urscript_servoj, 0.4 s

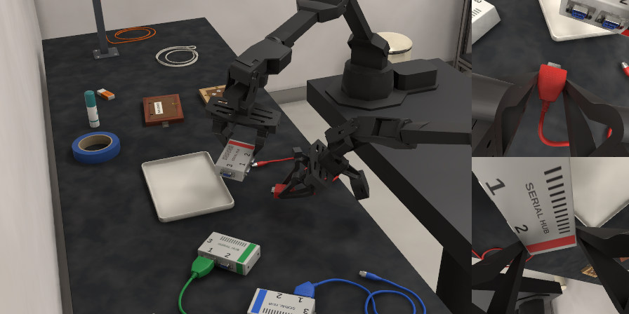R joints 36 41 59 -12 91 162, 490 -212 99, -2 -28 -96, 82 -56 14, 59. L joints 64 54 55 -42 42 -119, 434 -95 47, 64 -29 -71, -45 -89 -4, 32. Camera 811 897 773, -23 -82 -52, -96 29 -4
servoj([0.6279, 0.7146, 1.0334, -0.2165, 1.5835, 2.8299]) # right
rq_move(25) # right
servoj([1.1194, 0.9380, 0.9603, -0.7248, 0.7351, -2.0834]) # left
rq_move(131) # left

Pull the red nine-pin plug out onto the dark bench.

rq_move(43) # right
servoj([1.0793, 1.0232, 0.8773, -0.6321, 0.7243, -2.1795]) # left
rq_move(147) # left
